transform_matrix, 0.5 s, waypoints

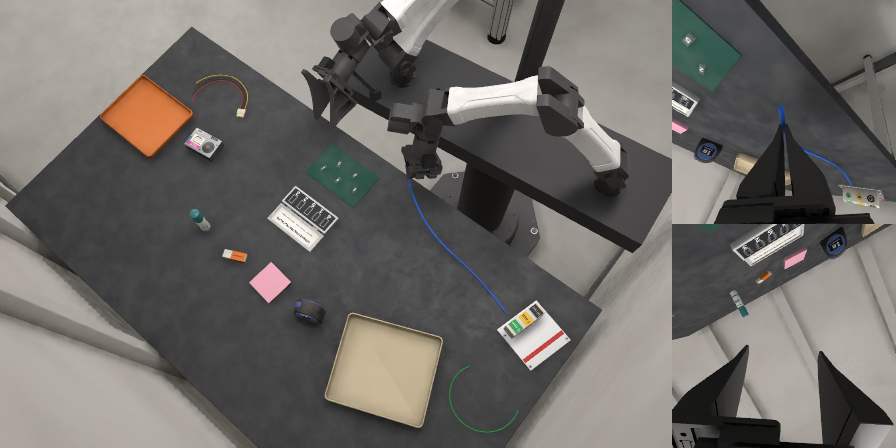R 345 -331 1015, 97 -4 -26, 18 83 53, 75. L 313 -115 896, 50 10 -86, -66 69 -30, 3. Camera 879 232 2269, -24 -29 -93, -57 81 -10
right matrix: -0.190 0.179 0.965 0.345 0.558 0.828 -0.044 -0.331 -0.808 0.531 -0.258 1.015; gripper: 0.075
left matrix: -0.569 -0.656 0.496 0.313 -0.714 0.693 0.098 -0.115 -0.409 -0.298 -0.863 0.896; gripper: 0.003

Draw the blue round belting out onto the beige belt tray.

right matrix: -0.196 0.175 0.965 0.344 0.558 0.829 -0.037 -0.331 -0.806 0.531 -0.260 1.015
left matrix: -0.548 -0.614 0.568 0.307 -0.714 0.697 0.064 -0.090 -0.435 -0.370 -0.821 0.963; gripper: 0.000
